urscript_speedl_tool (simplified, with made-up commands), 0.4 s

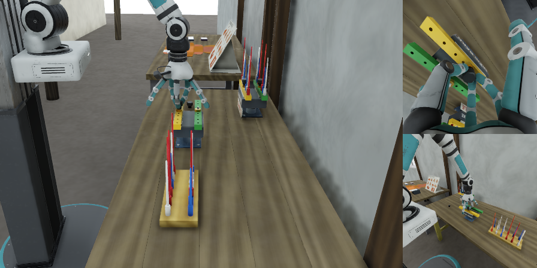R -74 409 1153, 0 100 0, 6 0 100, 23, tips 0 -19 147, 99 -32 139, 11 15 146, -7 18 147, -100 -32 140. Base. Camera 561, 1 42 91, 100 -2 0

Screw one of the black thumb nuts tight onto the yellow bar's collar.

speedl(in_tool([0.000, -0.001, -0.001, 0.00, -0.01, 1.92]), a=5)
rq_move(243)
set_thumb([0.003, 0.001, -0.001])
set_index([-0.009, 0.003, 0.003])
set_middle([0.007, 0.003, 0.001])
set_ring([-0.004, 0.002, 0.000])
set_little([0.009, 0.003, 0.006])
set_base([0.000, 0.000, 0.000])
